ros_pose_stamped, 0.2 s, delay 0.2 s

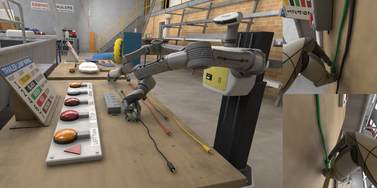R 688 -582 12, 1 -81 -59, 100 0 1, 13, tips 15 30 134, 16 72 135, 7 47 81, -11 43 72. L 702 208 12, 2 81 -59, -100 1 -1, 11, tips 15 -31 134, 16 -70 135, 7 -47 80, -11 -43 71. Base. Camera 909 984 370, -29 -91 -29, -96 28 5
right_pose: {position: {x: 0.6883, y: -0.5819, z: 0.0117}, orientation: {x: 0.630, y: 0.629, z: -0.319, w: 0.325}}
right_gripper: {position: 0.0135}
right_thumb: {thumb_x: 0.0151, thumb_y: 0.0298, thumb_z: 0.1342}
right_index: {index_x: 0.0160, index_y: 0.0716, index_z: 0.1352}
right_middle: {middle_x: 0.0069, middle_y: 0.0472, middle_z: 0.0806}
right_ring: {ring_x: -0.0112, ring_y: 0.0433, ring_z: 0.0715}
left_pose: {position: {x: 0.7015, y: 0.2082, z: 0.0119}, orientation: {x: -0.627, y: 0.633, z: 0.316, w: 0.327}}
left_gripper: {position: 0.0114}
left_thumb: {thumb_x: 0.0153, thumb_y: -0.0309, thumb_z: 0.1345}
left_index: {index_x: 0.0164, index_y: -0.0702, index_z: 0.1353}
left_middle: {middle_x: 0.0066, middle_y: -0.0469, middle_z: 0.0804}
left_ring: {ring_x: -0.0108, ring_y: -0.0435, ring_z: 0.0709}
base: {forward: 0.0000, left: 0.0000, turn_left: 0.000}

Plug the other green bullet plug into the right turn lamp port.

right_pose: {position: {x: 0.6883, y: -0.5818, z: 0.0115}, orientation: {x: 0.630, y: 0.629, z: -0.319, w: 0.325}}
right_gripper: {position: 0.0055}
right_thumb: {thumb_x: 0.0161, thumb_y: 0.0347, thumb_z: 0.1342}
right_index: {index_x: 0.0167, index_y: 0.0662, index_z: 0.1352}
right_middle: {middle_x: 0.0065, middle_y: 0.0475, middle_z: 0.0799}
right_ring: {ring_x: -0.0108, ring_y: 0.0434, ring_z: 0.0718}
left_pose: {position: {x: 0.7014, y: 0.2083, z: 0.0111}, orientation: {x: -0.627, y: 0.633, z: 0.316, w: 0.326}}
left_gripper: {position: 0.0000}
left_thumb: {thumb_x: 0.0164, thumb_y: -0.0387, thumb_z: 0.1343}
left_index: {index_x: 0.0165, index_y: -0.0640, index_z: 0.1355}
left_middle: {middle_x: 0.0065, middle_y: -0.0476, middle_z: 0.0796}
left_ring: {ring_x: -0.0108, ring_y: -0.0442, ring_z: 0.0709}
